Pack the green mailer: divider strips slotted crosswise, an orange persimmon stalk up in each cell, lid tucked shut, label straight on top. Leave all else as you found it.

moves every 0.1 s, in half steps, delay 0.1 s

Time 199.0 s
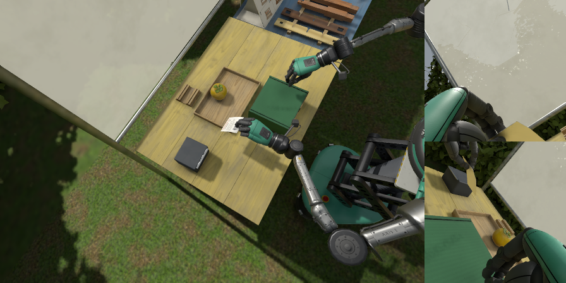C570 R561712393471596497406471481000t515541624i524550625m506550625r490541560l479540555e678674426 L507701343427556540549583474000t515460623i523449624m506448625r490458556l478458551e575682233

R470486558498456494500 L593504563504502509500e496528540
R476488543499462496500 L593504563504502507500t499492498r500499500
R485492531499472496500 L593502563504502507500
R493496514 L594502560504502507500
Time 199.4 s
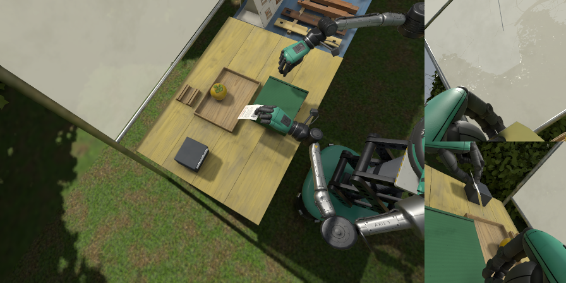C570 R555709404477597488414474456000t515541624i524550625m506550625r490541560l479540555e671673424 L527702356425550542544586476000t515460624i523449624m506448625r490457556l478458551e574688242

R499498504500496500500 L594502560504504507500e502532562
L594502560504504507500e505528567
L590500561504502507500e510530570
L575502551504502507500e514526560
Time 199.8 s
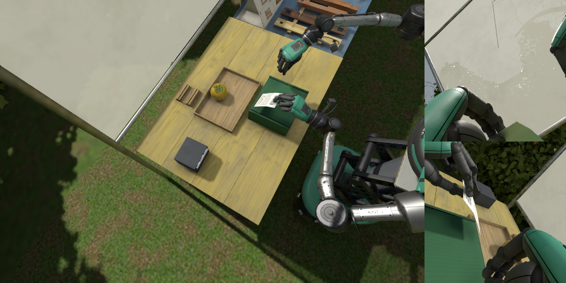C570 R555709405478597487416474453000t515541624i524550625m506550625r490541560l479540555e668673423 L546702368423545545539589478000t515460624i523449624m506448625r490457556l478458551e575695254

L555502535e510520545
L527502518e506510523
L510500506
hold
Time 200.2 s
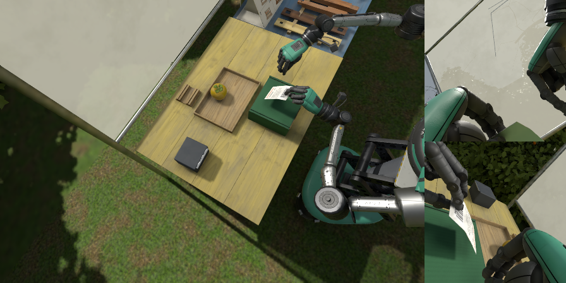C570 R555709405478597487415474453000t515541624i524550625m506550625r490541560l479540555e668673423 L556702375422542546536591479000t515460624i523449624m506448625r490457556l478458551e577700264

hold
hold
hold
L498516509502494499500
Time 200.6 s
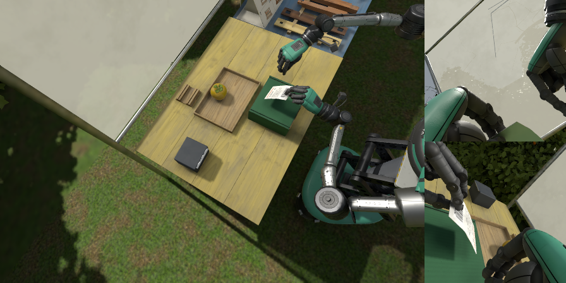C570 R555709405478597487415474453000t515541624i524550625m506550625r490541560l479540555e668673423 L556702375422542547537591479000t515460624i523449624m506448625r490457556l478458551e577700264

L496532516502488499500
L499542513502488499500
L503542503t500492497i499505499
L505538497500498500500
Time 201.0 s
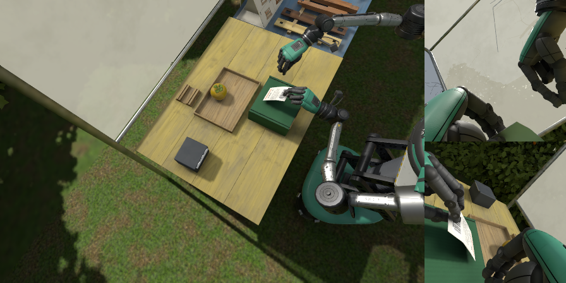C570 R555709405478597487415474453000t515541624i524550625m506550625r490541560l479540555e668673423 L556709377420542542538591482000t515460624i523449624m506448625r490457556l478458551e580703269

R498500494 L507528494e504506501
R489504480 L511526493e502504499
R478510462 L511524493
R473514451 L513524493
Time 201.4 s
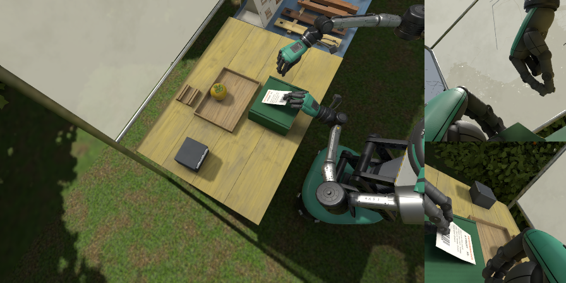C570 R553710402478597487415474453000t515541624i524550625m506550625r490541560l479540555e667673423 L557715376419542542538591483000t515460624i523449625m506448625r490457556l478458551e581705269

R470514448 L511522493t500491497i499506498m500504499
R470512448501498502500 L513522493
R472514449 L511520495
R473516451 L507512496
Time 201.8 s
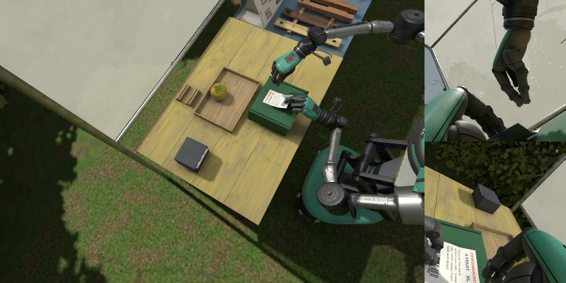C570 R547713392477597487416474452000t515541624i524550625m506550625r490541560l479540555e661675420 L560720374419542542538591483000t515460624i523450625m507448626r490457556l478458551e583707269

R474520455
R481526468 L500500500
R491534482
R498536494e497508495
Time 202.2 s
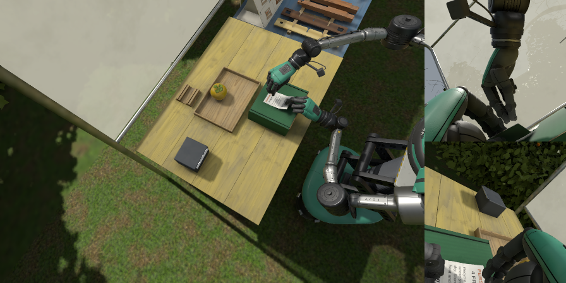C570 R542718384477597487416474452000t515541624i524550625m506550625r490541560l479540555e656677416 L560721374419542542538591483000t515461624i523450625m507448626r490457556l478458551e583708268

R500532500
R501518502
R502508499
hold
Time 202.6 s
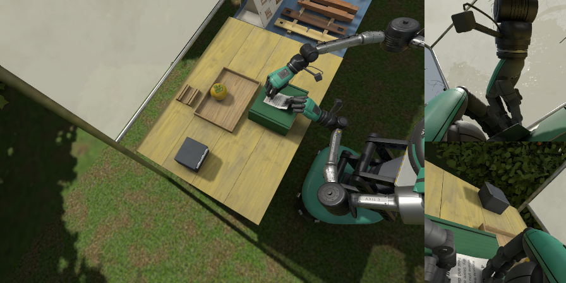C570 R542724383477597487416474452000t515541624i524550625m506550625r490541560l479540555e655679415 L560721374419542542538591483000t515461624i523450625m507448626r490457556l478458551e584708268

hold
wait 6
R499500498 Lt501490496i499504498
R499502498
R500504500
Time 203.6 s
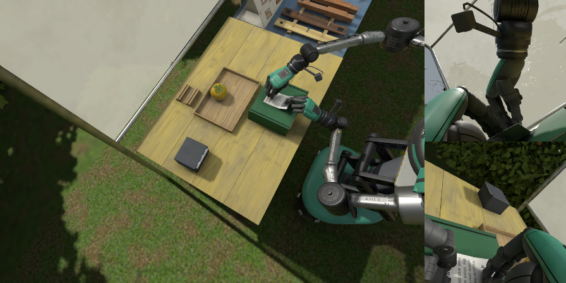C570 R542724383477597487416474452000t515541624i524550625m506550625r490541560l479540555e655679415 L560721374419542542538591483000t515461624i523450625m507448626r490457556l478458551e584708268

R502504499
R502504499t501505498i499497499m500498499
Rt500503499i499498500
R500504500
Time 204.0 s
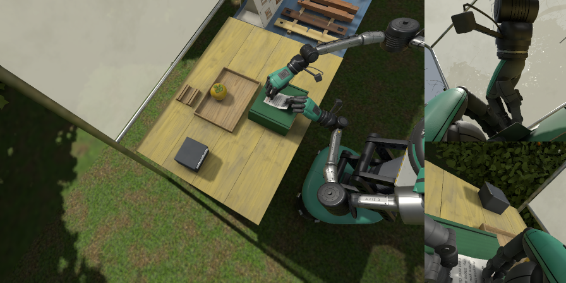C570 R543724383477596487416474452000t515542624i524550625m506550625r490541560l479540555e655679415 L560721374419542542538591483000t515460624i523450625m507448626r490457556l478458551e584708268

Ri499498499
Rt501507497i499495498m500496498
Rt501512495i498494497m499494497r499501499l500500499
Rt502513495r500501498l500501498
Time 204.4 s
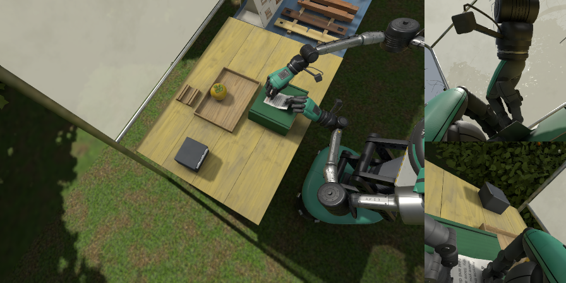C570 R543724383477596487416474452000t515542624i523548625m507550625r490541560l479540555e655679415 L560721374419542542538591483000t515460624i523450625m507448626r490457556l478458551e584708268

Rt501505499i500499500m499498499r500501497
Rt500502499i501501500m500500499l500501498
Ri501501500m500500499r499500500l501500500
Rt500504498i500499499m500498499r500500502l501499501
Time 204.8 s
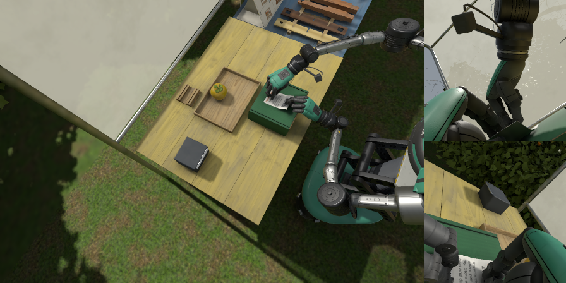C570 R543724383477596487416474452000t515542624i524549625m506550625r490542558l478541553e655679415 L560721374419542542538591483000t515460624i523450625m507448626r490457556l478458551e584708268

Rt501509496i499497498m500495498r500500501
Rt501512495i499496498m500494497r500500499l500500499
Rt500504499i500501500m500498500r500501497l500501498
Rt500501499i501503500m499500500r500501498 Lt501495499i499503499m500502499
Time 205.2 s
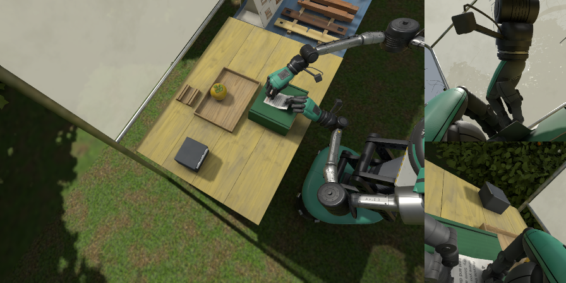C570 R543724383477596487416474452000t514542623i524547625m506549624r490542558l478541552e655679415 L560721374419542542538591483000t515460624i523450625m507448626r490457556l478458551e584708268

Rr500500501l500500501 Lt501500500i500501500m500501500
Lt500501500i500499500m500499500
R501504502r500499502l500499502 Lt500502500i500498500m500498500
Rt500506498i500500499m500497498r500499502 Lt500502500i500497500m500497500
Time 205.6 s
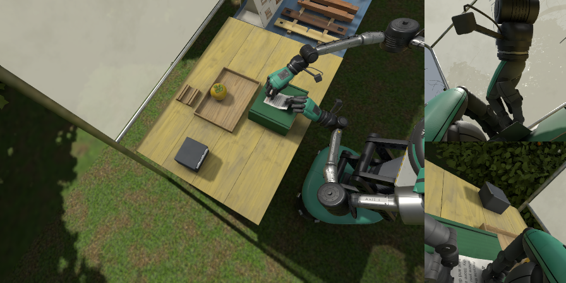C570 R542724383477596487416474452000t514541623i524548625m505550625r490542559l478541553e655679415 L560721374419542542538591483000t515462624i524449625m507448626r490457556l478458551e584708268

Rt501511496i499498498m500495497r499500500l501500500 Lt500503500i500496500m500496500
Ri499498498r500501498l501501499 Lt500507500i500492500m500492500r500501504l500501503
Rt500507498i500500499m500497499r500501497l501501498 Lt500508500
Rt499499500i501503501m501500501l500501498 Lt500508500r500502507l501502506
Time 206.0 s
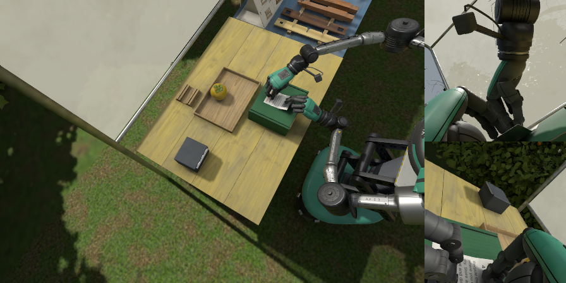C570 R543725383477596487416474452000t514542622i523547625m505549624r490542558l479541553e655679415 L560721374419542542538591483009t515466624i523443625m507442626r490458558l478459552e584708268

Ri501504501r500500499l500500499 Lt500506500r500500504l500501503
Rr500500501l500499501 Lt500505501i500499500r500499503l500500503
R500502500t500502499i501502500m500499499r500499503l500499503 Lr500500502l500500502
Rt500508497i500499499m499496498r500500502l500499502
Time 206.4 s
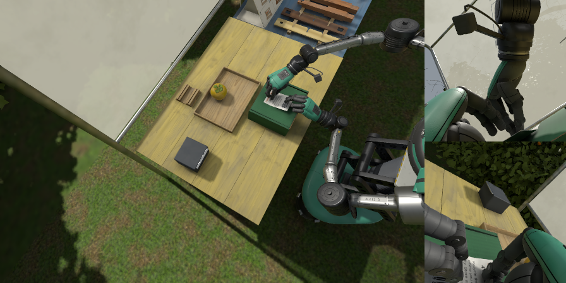C570 R542725383477597487416474452000t514541622i524548625m506550625r490542558l478541552e655679415 L560721374419542542538591483017t515471624i523440625m507439626r490458563l478460557e583708268

R500502500t500510496i500498498m499495497r499500500l500501500
Rr500501498l500501498 Lr500501501l500500501
R500502500t500501500i501503501m501500500r500501497 L501500498t500502501r500501501
Rt500499500i501505501m500501500r500501498 L505500497
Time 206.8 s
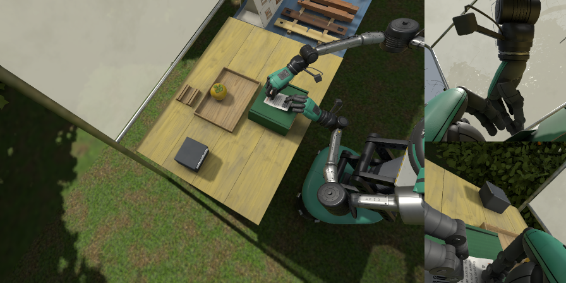C570 R543725383477597487416474452000t514542622i524547624m505549624r490542558l478541552e655679415 L560721374419542542538591483017t515471624i523439625m507439626r490459565l478460559e583708268

R500504500r500500501l501499501 L509500496r500500501l501501501
Rt500504499i500501500m499498499r500499502l501499502 L511500495t500502500r500500501
R500502500t500509496i500498498m500495497r500499501l501500501 L500500500
Rr500500499l500501499 Lt499502500
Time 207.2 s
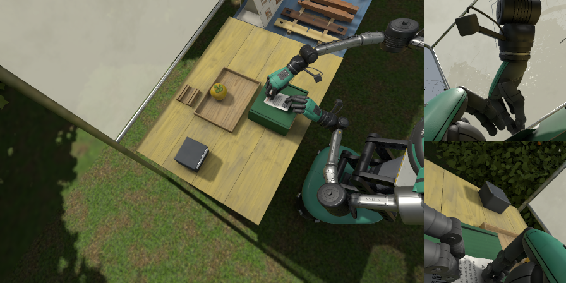C570 R542725383477596487416474452000t514542622i524548625m505550625r490542559l479541553e655679415 L561721374419542542538591483016t516470625i523439625m507439626r490460566l479461560e584708268

Ri500499499m500495498r500501498
Ri500500499m500496498l500501498
Rr500501498
hold
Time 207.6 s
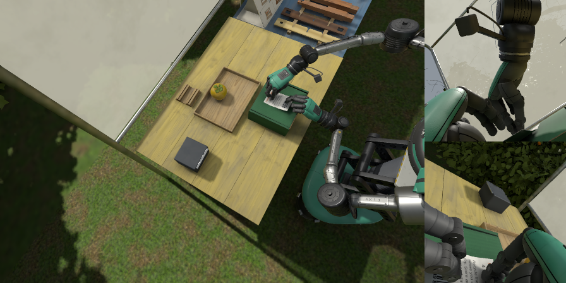C570 R543725383477597487416474452000t514543621i524547624m505549624r490543557l478542551e655679415 L561721374419542542538591483017t515471624i523439625m507439626r490460566l479461560e584708268

Rt500502499i501503501m500499500r499501498l500500498 Lt499501500
Rt500497500i502505501m500501501r499500500l500499500 L502498499
R500502500i502505501m500501501r500499502l500499502 L504494499
Rt500501500i500502500m500499500r500498504l501499503 L507494496
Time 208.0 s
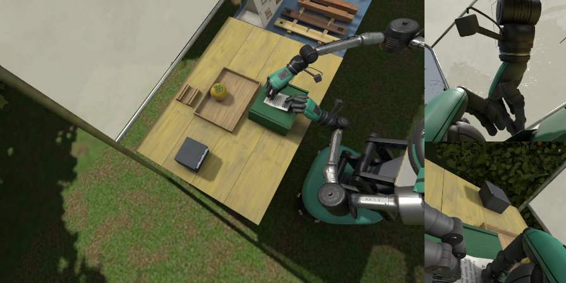C570 R542725383477596487416474452000t514541621i525548625m505549625r490543556l478541551e655679415 L561721374419542542538591483017t515471625i523439625m507439626r490460566l479461560e584708268

Rt501508498i499499499m500497498 L511496493t499500500
Rt501511497i499498498m500495497r500501500l501500500 L500498500t499499500
Rt502511497r500501498 Lt500497500
Ri499498499l500501498 L495500503t501496500
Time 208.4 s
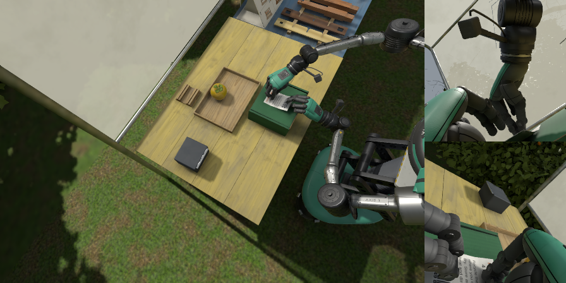C570 R543725383477597487416474452000t514543621i524547624m505549624r490542558l479541553e655680415 L561720374419542542538591483017t514471625i523439625m507439626r490460566l479461560e584708268

Rr500501498
Rt502510497
Ri498497498
hold
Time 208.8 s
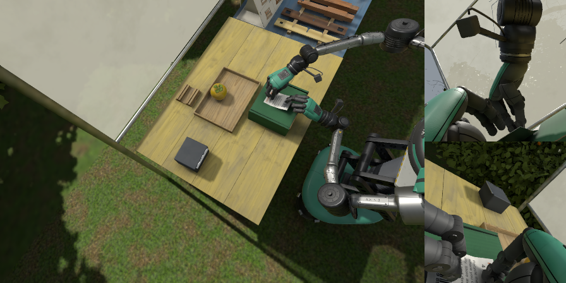C570 R543725383477596487416474452000t514543622i524547624m506549624r490543556l478542551e655679415 L561720374419542542538591483014t515468625i523439625m507439626r490460566l479461560e584708268

R499504498t501505499i499500499m500497499r500501498l500501499
Rt501500500i501502500m500499500r500500499l501500500
R500506500m500499500r500499502l501499502
Rt501500500i501502500m500499499r500498504l501498503
Rt501506498i500499499m500496498
Rt502510496i499497498m500494496r500500501
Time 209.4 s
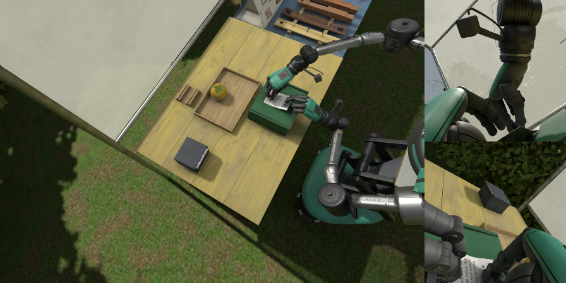C570 R543725383477596487416474452000t514543622i524548625m506551625r490542558l479541553e655680415 L561720374419542542538591483013t515467625i523439625m507439626r490460566l479461560e584708268

Rt502511497r500501498l500501499
Ri498497498
R499506498m499494497l500501498
Ri498496498r499500498
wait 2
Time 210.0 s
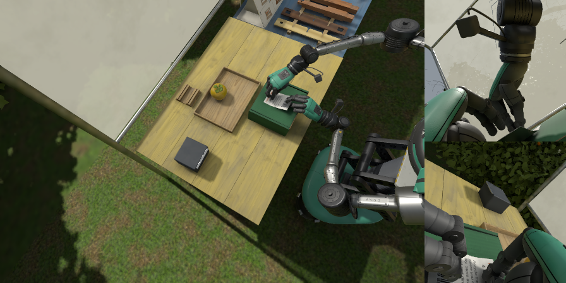C570 R543725383477596487416474453000t513545622i523547625m505551625r490543556l478542551e655680415 L561720374419542542538591483013t515467625i523439625m507439626r490460566l479461560e584708268

Rt503510497 L500500500
L503500497
Rt502505499i499499499m501495498r500501498l500501499 L507500496
Rt501499500i501502500m501498499r500501500l500501500 L507500496
Rm500498499r500500502l501499502 L507500496
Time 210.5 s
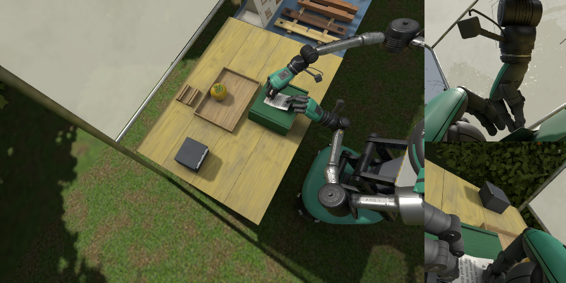C570 R543725383477596487416474453000t513545623i523547625m506551626r490543555l478542550e655680415 L562720373419542542538591483013t515467625i523439625m507439626r490460566l479461560e584708268

Rt501502498i501500499m499497498r500499504l501498503 L507500494
Rt502507497i500498499m499494497 L507500494
R500506500t502509496i499497498r500499500l501500500 L507500496
Rm500494497r500501498l500501499 L507500496
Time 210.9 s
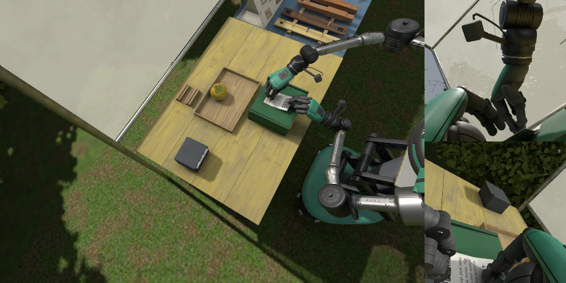C570 R543725383477596487416474452000t514544622i524547625m505551625r490542559l478540553e655680415 L564720372419542542538591483013t515467625i523439625m507439626r490460566l479461560e584709267

L507500496
R500506500m500494497r500501498l500501499 L505500497
Rt503509497 L503500497
Rl500500499
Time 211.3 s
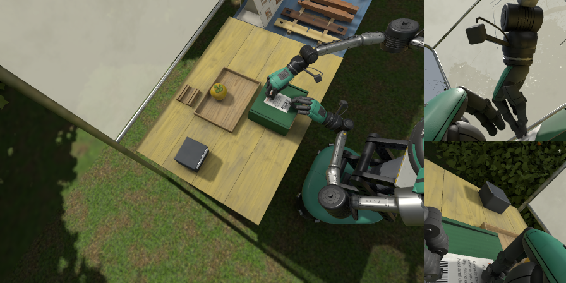C570 R543725383477596487416474452000t514544622i524546624m505550625r490543557l478542552e655680415 L565720371419542542538591483013t515467625i523439625m507439626r490460566l479461560e585709266

Rt503510497i498497498
hold
Rm501493496
hold
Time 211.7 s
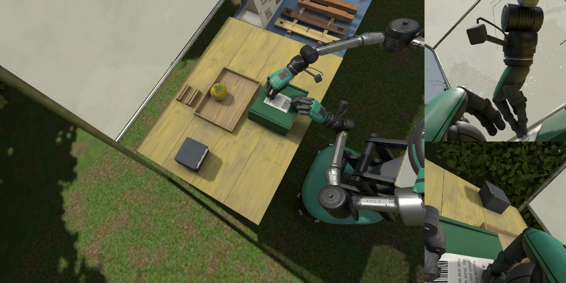C570 R543725383477596487416474452000t513545622i523547624m505551625r490543556l478542551e655680415 L565720371419542542538591483013t515467625i523439625m507439626r490460566l479461560e585709266

L498502501
hold
Rm498493496
hold
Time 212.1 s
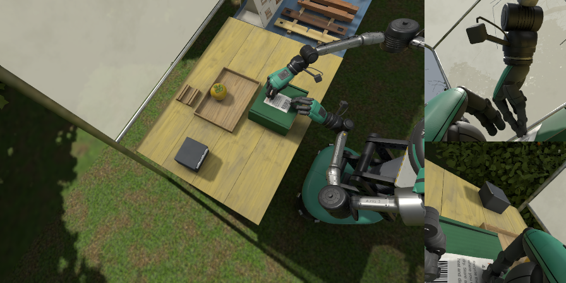C570 R543725383477596487416474453000t514545622i523547624m507551625r490543556l478542551e655680415 L565720371419542542538591483013t515467625i523439625m507439626r490460566l479461560e585709266

hold
L514496490
L530490480
L541478469e497500482
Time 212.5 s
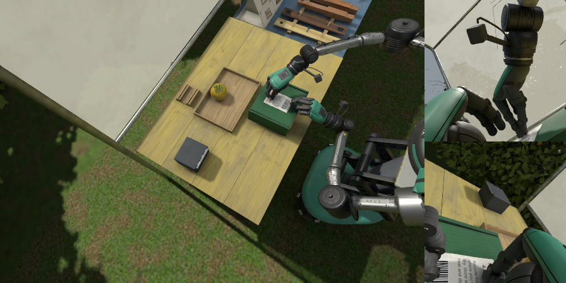C570 R543725383477596487416474452000t513545622i523547624m505551625r490543556l478542551e655680415 L566720371419542542538591483013t515467625i523439625m507439626r490460566l479461560e585709266

L543470458e495496474
L531476438e495492456
L520492425e495490439
L511498431
